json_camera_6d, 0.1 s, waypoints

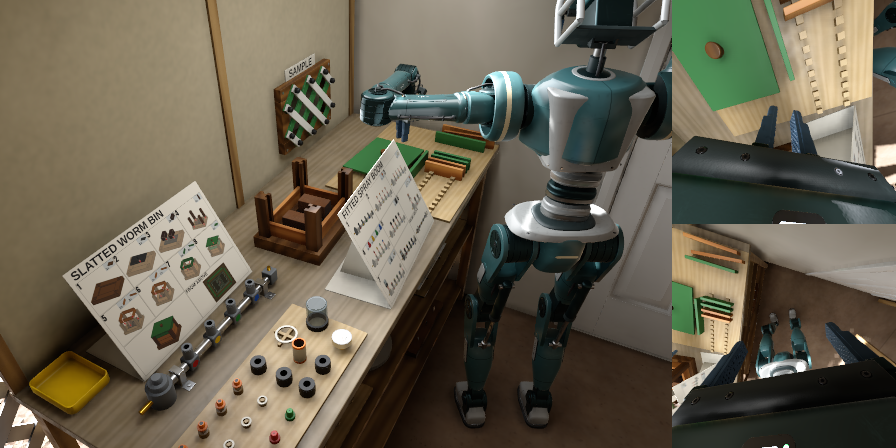R 750 -576 1614, 1 80 59, 100 0 -1, 110. L 219 -290 1713, 1 80 59, 48 52 -71, 20. Base. Camera 1835, -1 -80 -59
{"right": {"position": [0.750, -0.576, 1.614], "rotation": [0.007, -0.595, 0.804, 1.000, -0.005, -0.012], "gripper": 0.110}, "left": {"position": [0.219, -0.290, 1.713], "rotation": [0.880, -0.291, 0.376, 0.476, 0.518, -0.711], "gripper": 0.020}, "base": [0.000, 0.000, 0.000]}

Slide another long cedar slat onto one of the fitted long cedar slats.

{"right": {"position": [0.750, -0.576, 1.614], "rotation": [0.007, -0.594, 0.804, 1.000, -0.004, -0.012], "gripper": 0.110}, "left": {"position": [0.256, -0.303, 1.747], "rotation": [0.924, -0.235, 0.300, 0.381, 0.545, -0.747], "gripper": 0.020}, "base": [0.000, 0.000, 0.000]}
